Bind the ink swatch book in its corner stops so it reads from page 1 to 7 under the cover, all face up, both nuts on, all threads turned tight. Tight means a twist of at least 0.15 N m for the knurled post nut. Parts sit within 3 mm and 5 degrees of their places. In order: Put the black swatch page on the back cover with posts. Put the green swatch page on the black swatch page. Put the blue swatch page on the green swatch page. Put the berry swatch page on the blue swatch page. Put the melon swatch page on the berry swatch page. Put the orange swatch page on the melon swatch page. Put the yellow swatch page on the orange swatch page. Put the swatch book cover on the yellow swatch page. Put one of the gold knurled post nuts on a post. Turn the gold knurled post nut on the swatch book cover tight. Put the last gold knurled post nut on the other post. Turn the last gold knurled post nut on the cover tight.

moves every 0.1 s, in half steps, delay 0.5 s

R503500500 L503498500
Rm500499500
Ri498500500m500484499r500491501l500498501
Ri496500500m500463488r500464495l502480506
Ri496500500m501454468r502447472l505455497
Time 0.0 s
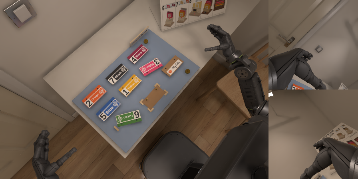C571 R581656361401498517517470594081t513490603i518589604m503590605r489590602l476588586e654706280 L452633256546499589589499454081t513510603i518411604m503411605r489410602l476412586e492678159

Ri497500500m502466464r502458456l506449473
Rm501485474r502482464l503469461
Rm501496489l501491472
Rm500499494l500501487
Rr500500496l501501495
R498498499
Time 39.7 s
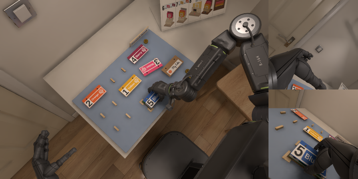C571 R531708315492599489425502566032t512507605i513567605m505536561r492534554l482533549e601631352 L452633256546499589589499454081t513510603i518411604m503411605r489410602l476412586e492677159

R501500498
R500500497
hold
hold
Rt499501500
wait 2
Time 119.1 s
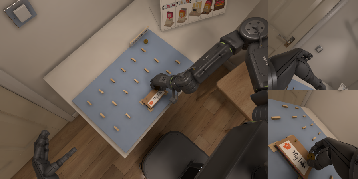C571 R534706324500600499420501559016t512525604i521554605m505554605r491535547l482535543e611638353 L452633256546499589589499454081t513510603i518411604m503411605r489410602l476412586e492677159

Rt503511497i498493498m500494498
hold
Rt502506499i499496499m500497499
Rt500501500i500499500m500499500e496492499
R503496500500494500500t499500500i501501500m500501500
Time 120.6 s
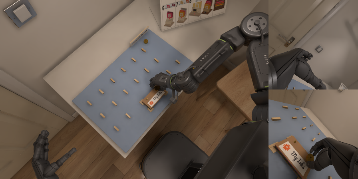C571 R534704324501600500411501546026t512520604i521559606m505558605r491536547l482535543e612631353 L451633256546499589589499454081t513510603i518411604m503411605r489410602l476412586e492677159

R501498498499392502500l500500501
R505498496498380503500r500500501l500500501
R505498496496372502500r500500501
R504500495496366502500l501500501
R502502497497370500500t501503500i500496500m500497500l501499501e403522491
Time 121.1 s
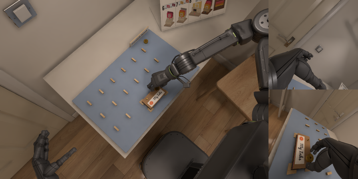C571 R534704324502600500405502468033t512517604i520562606m505562605r492534553l482534547e618626352 L451633256546499589589499454081t513510603i518411604m503411605r489410602l476412586e492677159

R502506497497392500500t501505500i500494500m500495500
R503510500500420500500t500505500i500494500m500495500
R504510501500454500500t500504500i500494500m500494500
Rt500504500m500495500
Rt500504500i499498500
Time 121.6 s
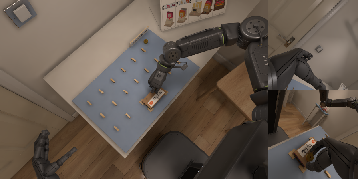C571 R534704324501600501459501409033t512517604i520562606m506562605r492534555l482534549e611638353 L452633256546499589589499454081t513510603i518411604m503411605r489410602l476412586e492677159

R503500500t500505499i499496499m500497499
Rt501512496i499493497m499494497r500500498l500500498
Rt502517494i499490497m499491496
Rr500500498l501500498
R503498500500504500500t501517495r500500498l501501498e499494502
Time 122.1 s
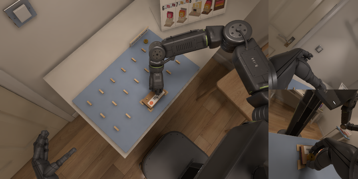C571 R534706324500600499512499401020t513522605i521554606m506555606r492534555l482533550e598640351 L451633256546499589589499454081t513510603i518411604m503411605r489410602l476412586e492677159

R503498500500528500500i498491497r500500498e519492505
R501498498500558500500r500500498l500500498
R501498498502588501500
R501498498502606501500t503517495r500500498l500500498e578482510
R500496500500616500500
R500496500499620502500
R499498502499618502500i498491497r500501498l500501499
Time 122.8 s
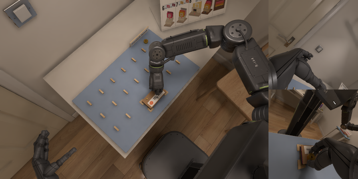C571 R534706324500600500509500400016t512524604i521552605m505554605r492534552l483534546e599639351 L451633256546499589589499454081t513510603i518411604m503411605r489410602l476412586e492677159

R500498500500612503500e538460496
R500498500499608502500
R501498498499604502500
R501500498498604503500
R503500500500610503500r500501499l500501499
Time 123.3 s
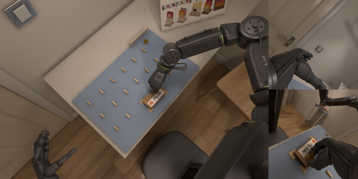C571 R534706324501600501442501419016t512524604i521552605m505554605r492534549l482533544e613635353 L452633256546499589589499454081t513510603i518411604m503411605r489410602l476412586e492678159

R502498501499618504500
R502498501502624504500
R502500501502620504500e432536500
R503500500503608502500e412508496
R503500500502586501500e416484494
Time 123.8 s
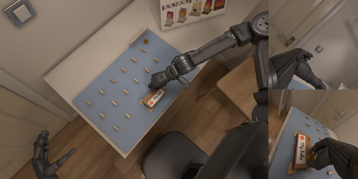C571 R534706324502600500402502481016t512524604i521552605m504554605r492535548l482534543e619630353 L451633256546499589589499454081t513510603i518411604m503411605r489410602l476412586e492677159

R503500500502554501500
hold
hold
hold
hold
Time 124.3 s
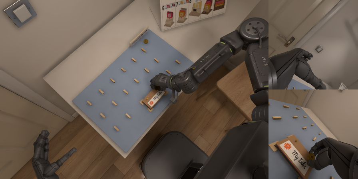C571 R534706324500600499419501558016t512524604i521552605m504554605r492536547l482535542e612638353 L452633256546499589589499454081t513510603i518411604m503411605r489410602l476412586e492677159

Rt502510497i498494498m500495498e494492498
R503498500500498500500t500502500i500499500m500499500
R503492500500484500500t500499500i500501500m500501500
R503488500500466500500t500499500i500501500m500501500e530480503
R503488502501430498500t500498500i500502500m500502500e558476504
